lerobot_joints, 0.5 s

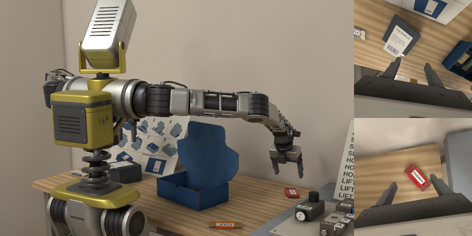R joints 81 53 -108 59 93 -43 12, 589 -447 88, 39 -2 -92, -6 -100 0, 87. L joints 97 50 -102 114 92 -82 61, 401 193 203, 0 0 -100, -4 -100 0, 62. Torso joints 475. Base. Camera -1141 -1015 617, 84 52 -17, 52 -85 -2
{"right_j1.pos": 81.4, "right_j2.pos": 52.9, "right_j3.pos": -107.8, "right_j4.pos": 59.5, "right_j5.pos": 93.2, "right_j6.pos": -43.2, "right_j7.pos": 12.2, "right_grip.pos": 79, "left_j1.pos": 97.1, "left_j2.pos": 50.5, "left_j3.pos": -101.9, "left_j4.pos": 114.1, "left_j5.pos": 91.6, "left_j6.pos": -82.1, "left_j7.pos": 60.6, "left_grip.pos": 57, "t1.pos": 475.0, "forward.pos": 0.0, "left.pos": 0.0, "turn_left.pos": 0.0}

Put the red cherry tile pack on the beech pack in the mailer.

{"right_j1.pos": 79.8, "right_j2.pos": 51.5, "right_j3.pos": -107.2, "right_j4.pos": 56.9, "right_j5.pos": 93.6, "right_j6.pos": -41.8, "right_j7.pos": 11.7, "right_grip.pos": 79, "left_j1.pos": 97.0, "left_j2.pos": 50.5, "left_j3.pos": -101.9, "left_j4.pos": 114.0, "left_j5.pos": 91.6, "left_j6.pos": -82.2, "left_j7.pos": 60.6, "left_grip.pos": 57, "t1.pos": 474.9, "forward.pos": 0.0, "left.pos": 0.0, "turn_left.pos": 0.0}
